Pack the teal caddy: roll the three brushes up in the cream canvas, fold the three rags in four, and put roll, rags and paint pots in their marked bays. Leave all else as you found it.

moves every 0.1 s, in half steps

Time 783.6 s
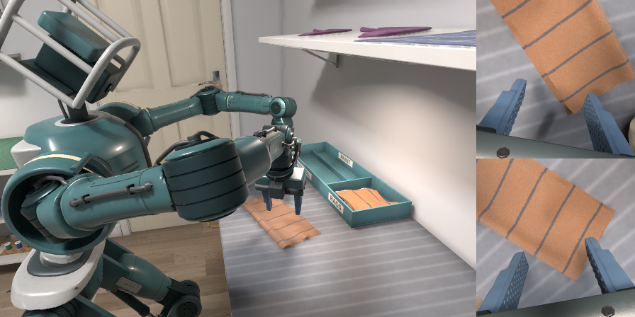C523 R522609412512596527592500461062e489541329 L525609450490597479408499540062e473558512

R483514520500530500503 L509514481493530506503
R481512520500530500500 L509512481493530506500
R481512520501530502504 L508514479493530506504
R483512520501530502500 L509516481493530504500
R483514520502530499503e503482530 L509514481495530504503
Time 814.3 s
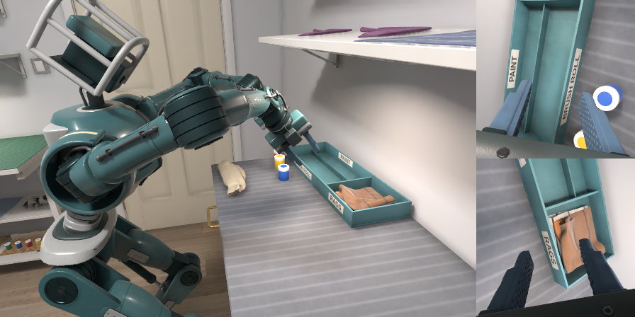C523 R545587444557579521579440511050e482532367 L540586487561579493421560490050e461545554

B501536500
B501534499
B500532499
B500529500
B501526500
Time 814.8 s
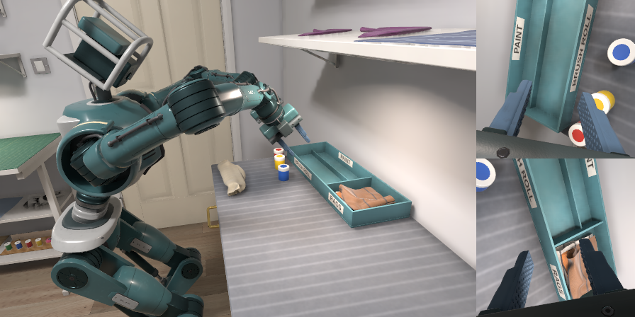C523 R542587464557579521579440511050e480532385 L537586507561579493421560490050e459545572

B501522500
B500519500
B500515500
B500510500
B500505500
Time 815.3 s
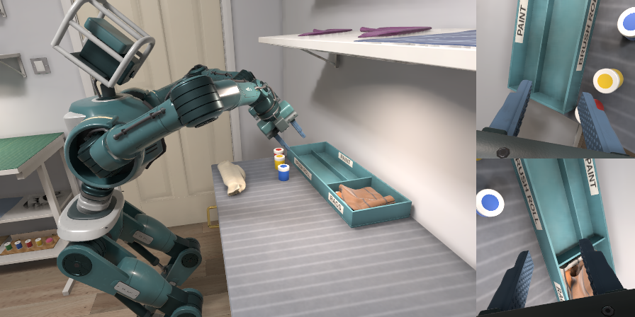C523 R541587474557579521579440511050e479532394 L537586516561579493421560490050e458545582

hold
hold
hold
hold
R461508495497502509505 L458508506501498510508
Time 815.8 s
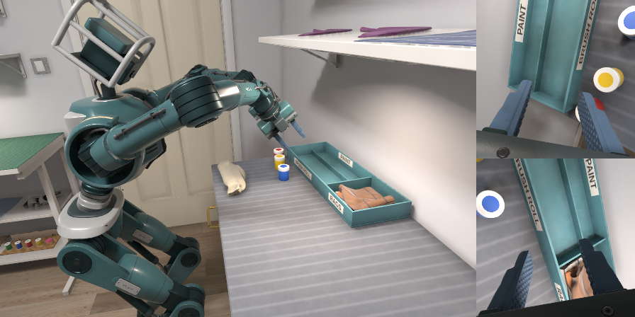C523 R541587474557579521579440511050e479532394 L537586516561579493421560490050e458545582

R421514488493502519510 L416516512502498520516
R406514486492502521500e485484486 L401518512502496522500
R406516486492504521505e486484489 L401518512503496524511
R408520485492504523500e487486491 L402520514503496524500
R410520485492502523500 L404520514503496524505
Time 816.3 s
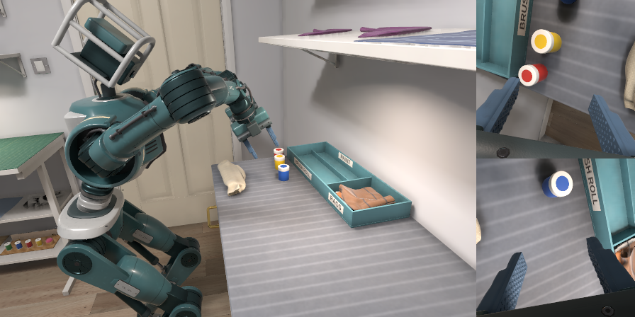C523 R515592470540591513590459512065e476529391 L509592521542591497410542488079e451544589

R426526489492502521500 L421526509502498522500e482498516
R443534492493502519503 L439532506502500520504
R450538494493500519500 L447536505502498520500
R453538495493500519500 L449536503502498520504
R453538495493502519500 L449536503502500520500
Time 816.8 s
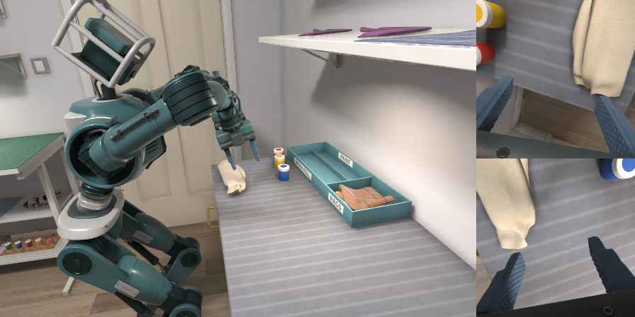C523 R500601468523597507596476513068e477530392 L492601522524597500404524488088e449546592

R452538493493502519504e509506510 L449536503502500520504
R452538493493500519500e508504514 L449536503501498518500
R455534495492500517500e510508514 L453532503501498518500
R472520498 L471520502
R492506500499500502500 L490508501501500504500
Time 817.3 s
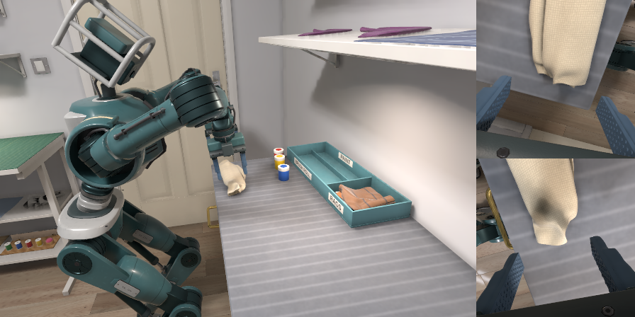C523 R490609467511599501599489513072e479532394 L482608523511599501401511487092e448549593

hold
hold
R502518501499500504500 L502516499499500504500
R502534501498500509500 L502534499498500509500
R505542503499500511500 L502542499498500509500
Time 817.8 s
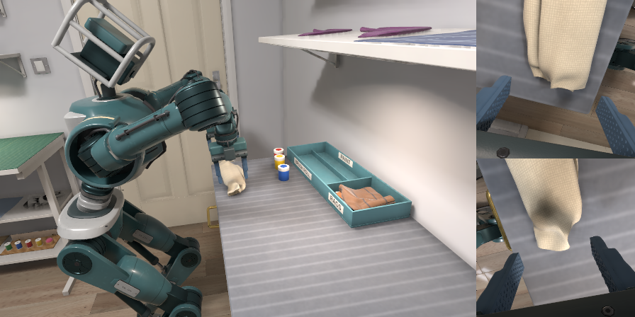C523 R490613467507600501599493513072e481535395 L482612523507600501401507487092e450551593

R505540503500500508500 L500540500498500509500
R503540503500500508500 L500540500498500509500
R503538503498500509500 L500538500498500507500e508514493
R502530501 L500530500499500504500
R500520500 L500520500
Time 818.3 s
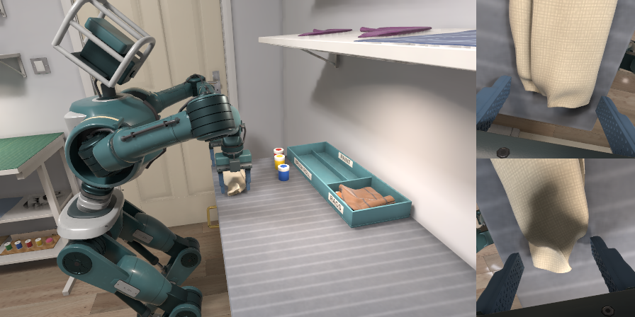C523 R491624468500600500599500513072e484541398 L482623523500600500401500487092e452555592

R500516500 L500516500
R500514500 L500514500
R500508500 L500508500
hold
hold
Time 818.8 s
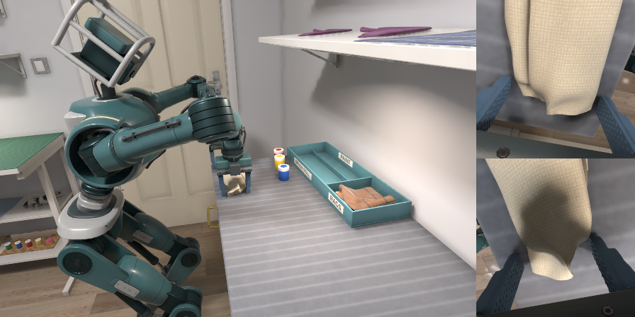C523 R491626468500600500599500513072e485543398 L482625523500600500401500487092e452557592

R500500500500500500497 L500500500500500500497
R500500500500500500496 L500500500500500500496
R500500500500500500497 L499500498500500500497
hold
L500500500500500500497
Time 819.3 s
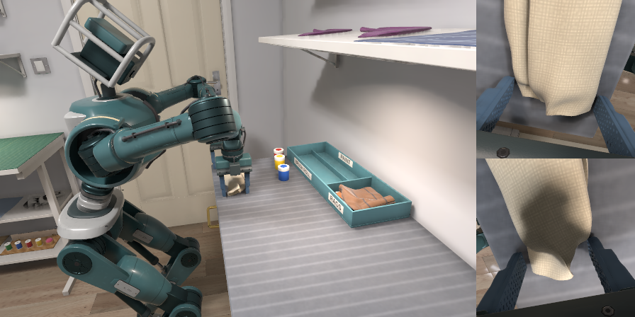C523 R491626468500600500599500513066e485543398 L482625523500600500401500487083e452557592

R500500500500500500497
L500500500500500500497
R500500500500500500497
L498500501500500500497
hold
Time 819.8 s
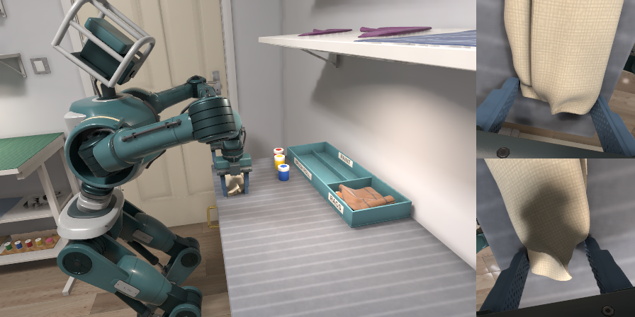C523 R491626468500600500599500513060e485543398 L482625523500600500401500487077e452557592

L500500500500500500497
hold
L500500500500500500497
L500500500
hold
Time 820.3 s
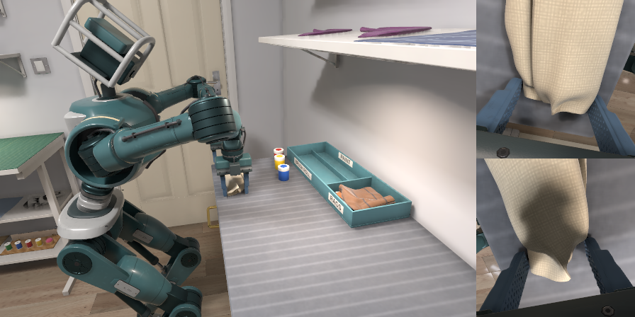C523 R491626468500600500599500513060e485543398 L482625523500600500401500487071e452557592

R500500500500500500497 L500500500500500500497
R500500500500500500496
L500500500500500500497
R500500500500500500497
L500500500500500500497
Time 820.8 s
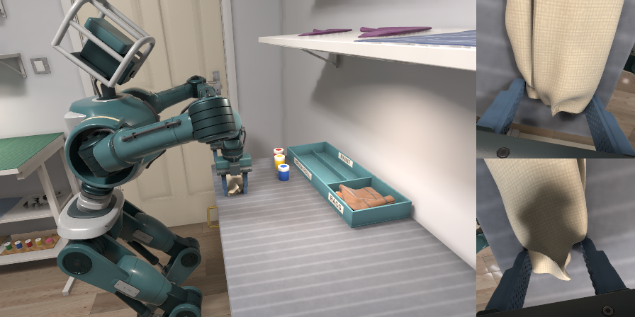C523 R491626468500600500599500513053e485543398 L482625523500600500401500487065e452557592

hold
hold
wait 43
R501500502500500500497 L499500498500500500497
R501500502500500500496 L499500498500500500496
R500500500500500500508 L500500500500500500508
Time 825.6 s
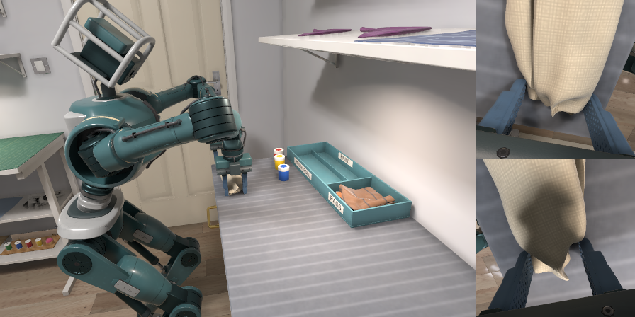C523 R491626468500600500599500513049e485543399 L482625523500600500401500487062e452557592

R500500500500500500497
hold
L500500500500500500497
hold
hold
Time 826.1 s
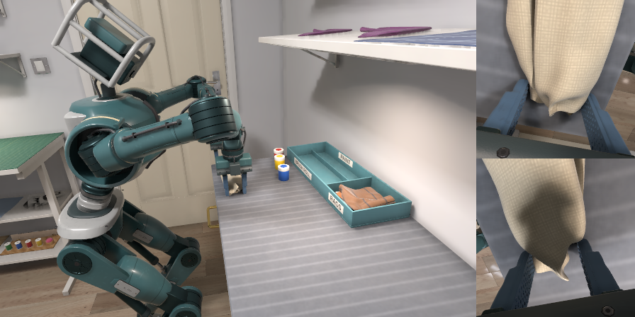C523 R491626468500600500599500513046e485543399 L482625523500600500401500487057e452557592

L500500500500500500497
hold
L500500500500500500497
hold
R500500500500500500497 L500500500500500500497
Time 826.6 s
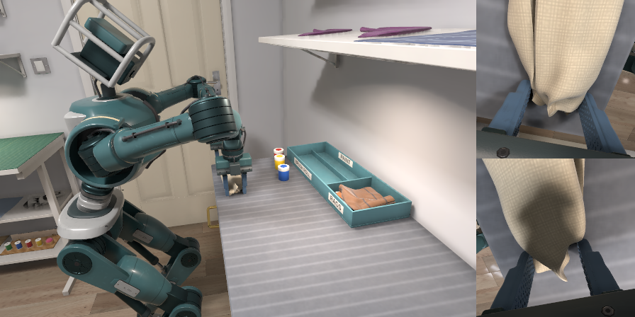C523 R491626468500600500599500513045e485543399 L482625523500600500401500487048e452557592

R500500500500500500496
R500500500500500500497 L500500500500500500497
hold
L500500500500500500497
hold
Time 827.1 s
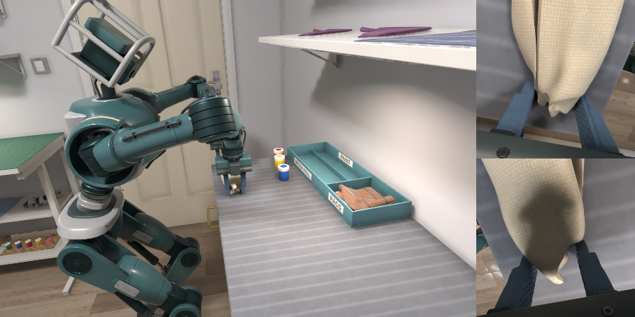C523 R491626468500600500599500513040e485543399 L482625523500600500401500487043e452557592

hold
hold
hold
hold
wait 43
R498500501500500500497 L499500498500500500497
